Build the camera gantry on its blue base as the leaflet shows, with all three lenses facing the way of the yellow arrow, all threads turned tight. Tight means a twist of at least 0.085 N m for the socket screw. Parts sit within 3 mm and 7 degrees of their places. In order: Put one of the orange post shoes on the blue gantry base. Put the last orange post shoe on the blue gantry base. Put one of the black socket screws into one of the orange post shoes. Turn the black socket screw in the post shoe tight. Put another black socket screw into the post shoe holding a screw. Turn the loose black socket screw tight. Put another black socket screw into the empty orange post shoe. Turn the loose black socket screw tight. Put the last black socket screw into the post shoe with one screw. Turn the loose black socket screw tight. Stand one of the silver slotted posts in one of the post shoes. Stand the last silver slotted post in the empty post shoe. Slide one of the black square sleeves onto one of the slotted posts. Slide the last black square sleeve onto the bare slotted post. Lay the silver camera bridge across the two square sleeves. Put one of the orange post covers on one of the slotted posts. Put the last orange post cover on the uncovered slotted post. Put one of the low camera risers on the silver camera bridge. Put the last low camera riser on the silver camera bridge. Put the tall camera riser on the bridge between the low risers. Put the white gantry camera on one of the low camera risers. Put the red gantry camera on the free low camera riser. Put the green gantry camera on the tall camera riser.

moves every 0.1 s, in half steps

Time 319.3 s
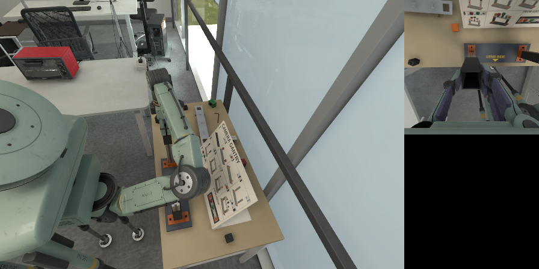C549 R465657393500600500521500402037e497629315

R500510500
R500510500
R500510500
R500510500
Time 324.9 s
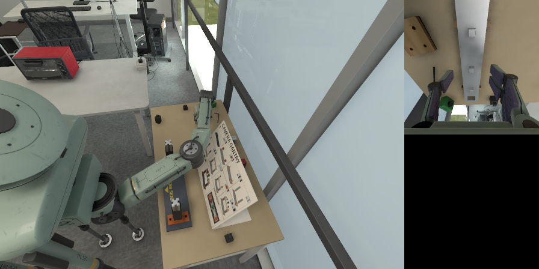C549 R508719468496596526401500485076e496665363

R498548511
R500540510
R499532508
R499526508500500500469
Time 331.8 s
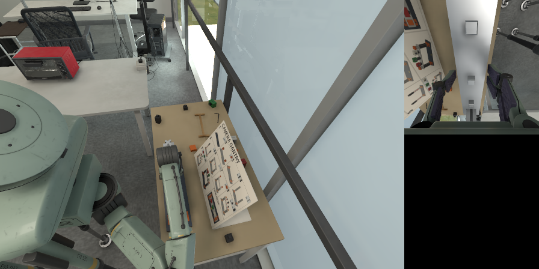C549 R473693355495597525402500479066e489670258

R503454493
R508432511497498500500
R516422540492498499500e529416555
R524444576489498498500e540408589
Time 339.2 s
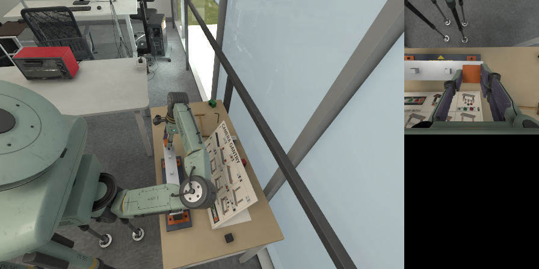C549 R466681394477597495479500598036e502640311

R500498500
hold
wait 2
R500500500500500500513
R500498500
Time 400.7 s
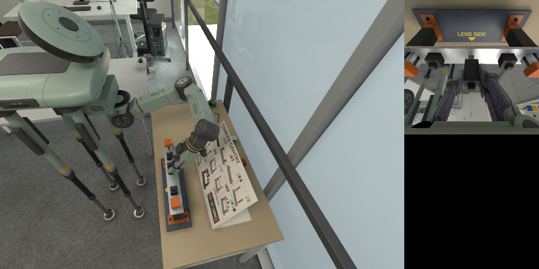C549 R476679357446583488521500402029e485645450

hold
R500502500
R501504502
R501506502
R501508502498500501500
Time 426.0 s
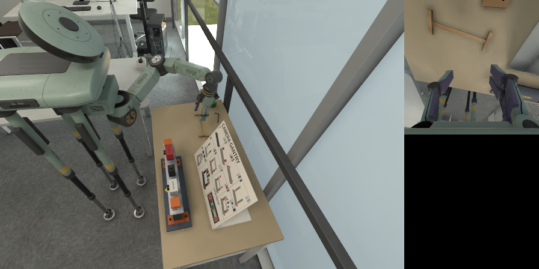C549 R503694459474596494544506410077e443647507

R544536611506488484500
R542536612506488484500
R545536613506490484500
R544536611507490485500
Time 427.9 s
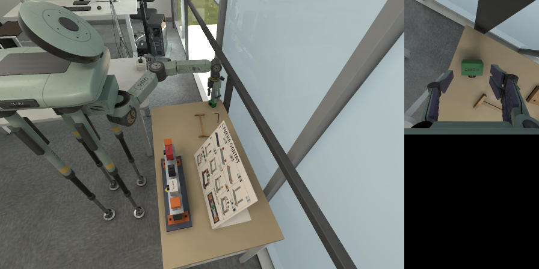C549 R527716525500600500562500422077e438662514

hold
hold
hold
R500520497500502500500
R500540497
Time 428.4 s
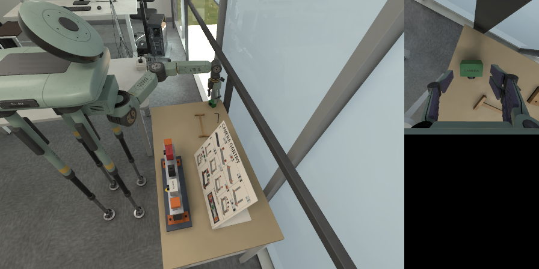C549 R527719525500600500561500421076e438663514

R502544499500502500500
R501532502500502500469
R500518500
hold
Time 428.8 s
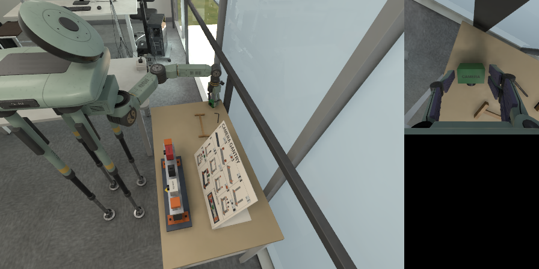C549 R527725525500600500561500421067e438666515

hold
hold
hold
hold
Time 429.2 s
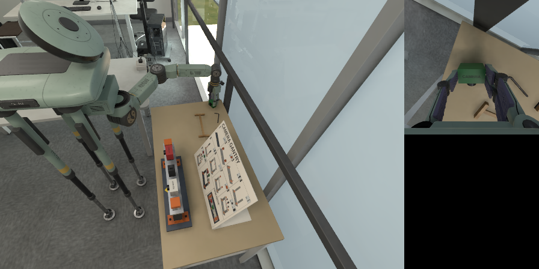C549 R527725525500600500561500421054e438666515

hold
R500496500
R499472498
R496444491
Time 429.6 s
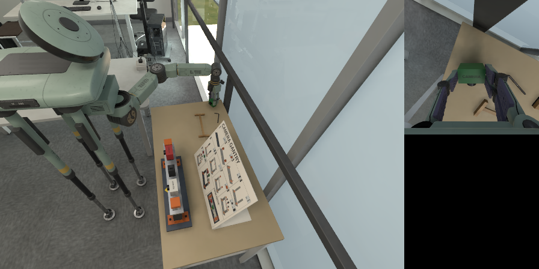C549 R527721524500600500561500421053e438665514

R486422463500502500500
R479412434500506500500
R470418411500508500490
R465432398498506501500
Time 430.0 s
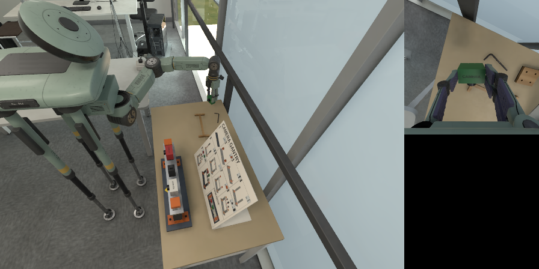C549 R522704509501600501557500418053e433655514

R463444392500506503500e484472499
R461448385500508503500
R460452384498510501500
R460456387498510501500
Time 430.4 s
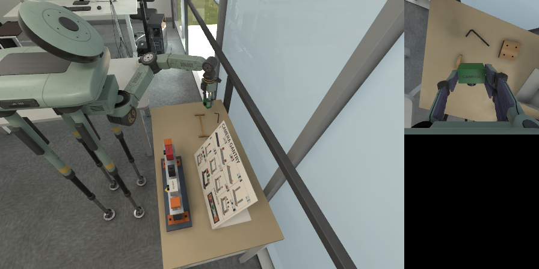C549 R514692484501600501552501415053e430648513

R460458384498508501500
R461458381497508502500
R460460384497510502500
R460460379498510501500
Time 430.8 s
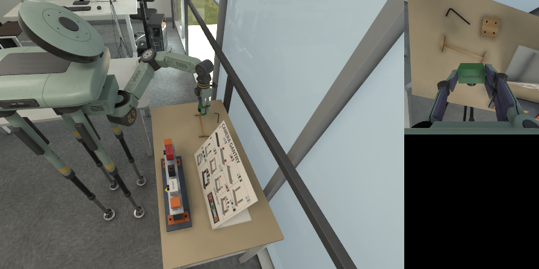C549 R506684459500600501546500411053e433641510

R460460379498510501500
R460462379498510501500
R462462383498510501500e555488464
R460460379498510501500e565494457
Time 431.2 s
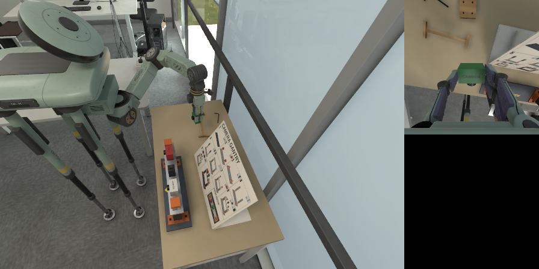C549 R498675432500600500539500408053e441634502

R460462379498510501500e567490449
R459464382500510500500e570490439
R460462379500510500500e567482429
R460462379498510501500e570488419
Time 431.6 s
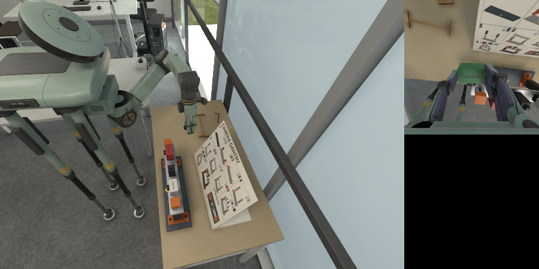C549 R489667406500600501532501405053e456631489

R460464379498510501500e565486411
R461468381498508501500e565492401
R462472383497508500500e553490397
R458476378497508500500e553498384
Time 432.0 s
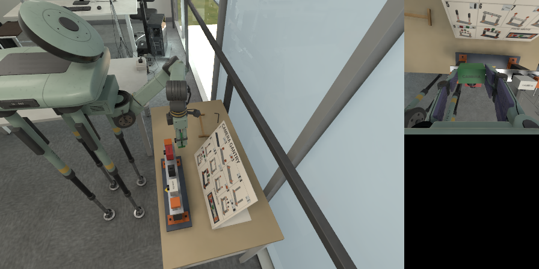C549 R481660380500600500526501403053e470629468

R460486379499508498500e541496384
R461500385500506500500e533502387
R472526415500504500500e532522417
R482544447497504500500e526530453
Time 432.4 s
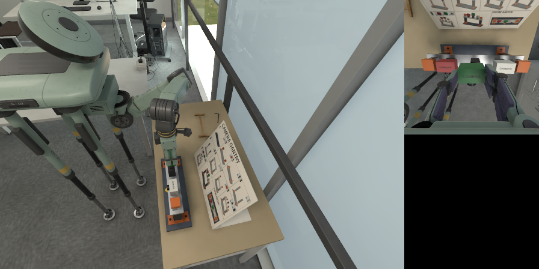C549 R474663358500600501522501402053e478630444

R493534476
hold
hold
hold
hold
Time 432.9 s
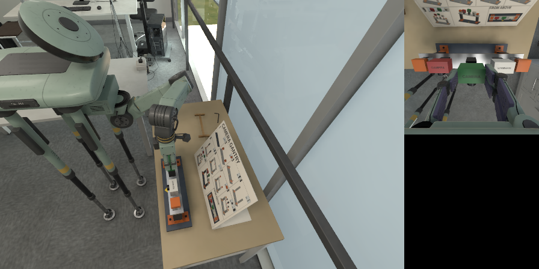C549 R473665356500600500521500402053e480632442

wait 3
R500500503
hold
R500500500
hold
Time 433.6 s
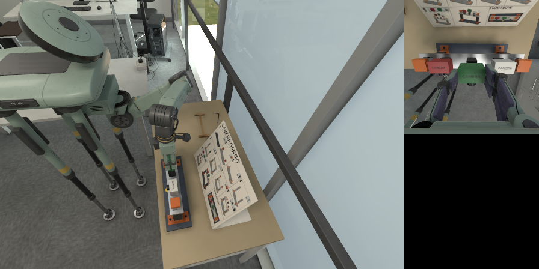C549 R473665357500600500521500402053e480632442

hold
R498502501
R498506501
R500508500
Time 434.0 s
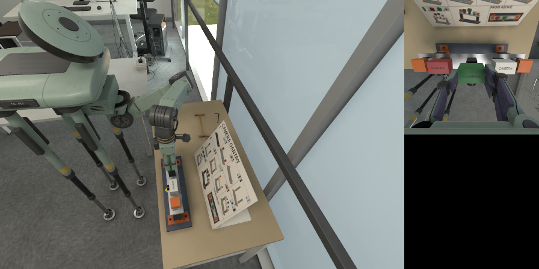C549 R473666357500600500521500402053e480633443

R500510500
R500510500
R500508500
R500506500
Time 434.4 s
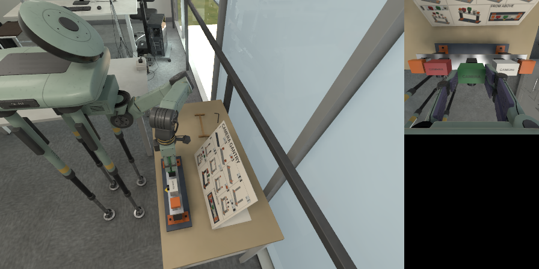C549 R473669357500600500521500402053e481633443

R500508500
R500508500
R500508500
R500508500
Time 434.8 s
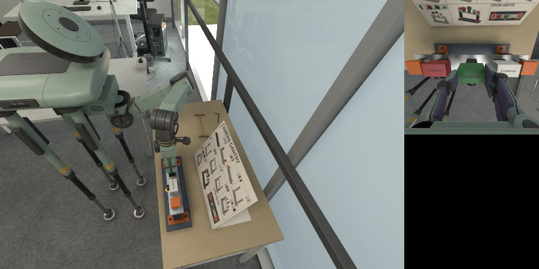C549 R473670357500600500521500402053e481634443

R500508500
R500498500
hold
hold
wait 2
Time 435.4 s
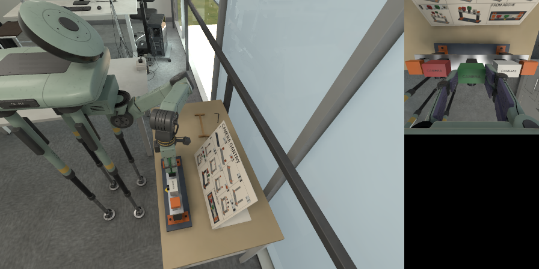C549 R473670357500600500521500402053e481634443

hold
R500498500500500500510
R500498500500500500509
R500498500
hold
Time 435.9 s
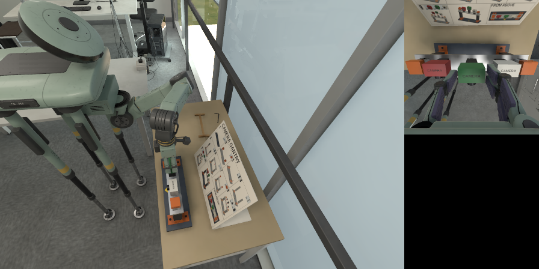C549 R473670357500600500521500402062e481634443

R500494500
R498472501
R492448506
R468432525
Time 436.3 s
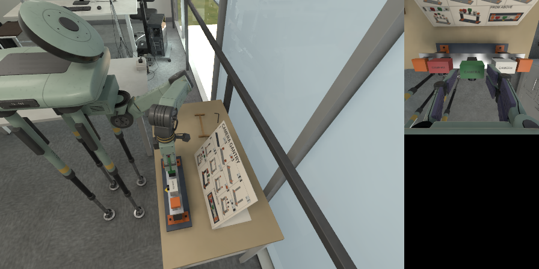C549 R472664357500600500521500402062e479631443

R445434543500500500538
R437456549
R445482543501500502500e491494529
R470498523
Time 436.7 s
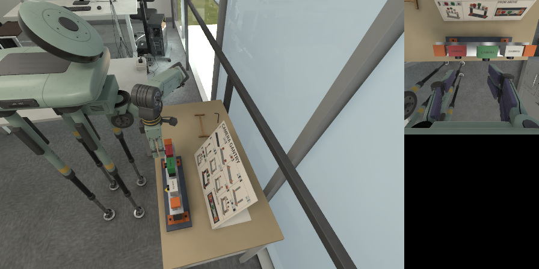C549 R462654365500600499521499402069e475626449

hold
hold
hold
hold
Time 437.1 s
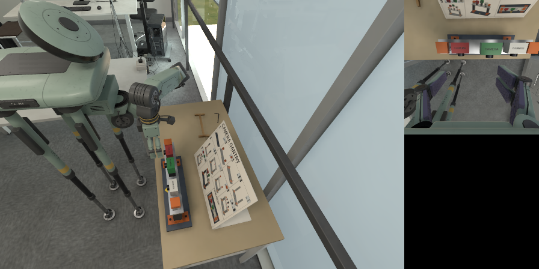C549 R459654367499600500521500402100e475626450

hold
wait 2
R500498500
hold
hold
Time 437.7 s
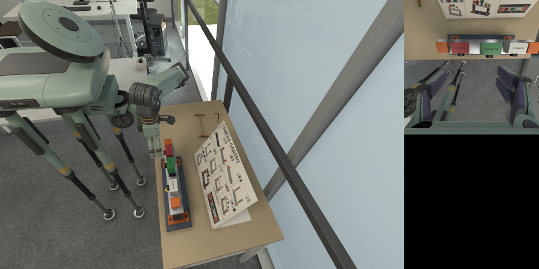C549 R459654367499600500521500402100e475626450

hold
hold
hold
hold
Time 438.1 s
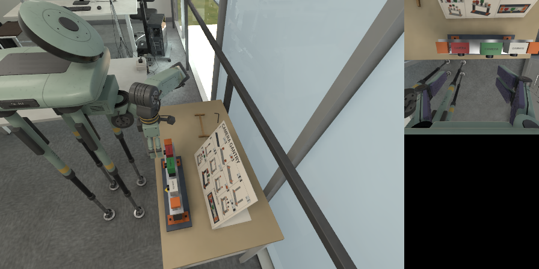C549 R459654367499600500521500402100e475626450

hold
hold
hold
hold
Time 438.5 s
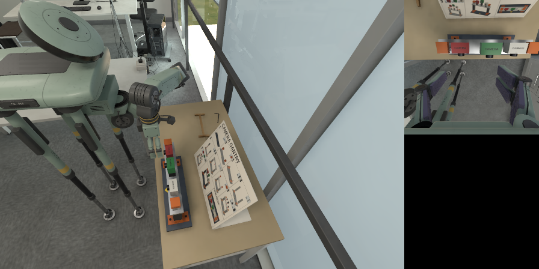C549 R459654367499600500521500402100e475626450

done
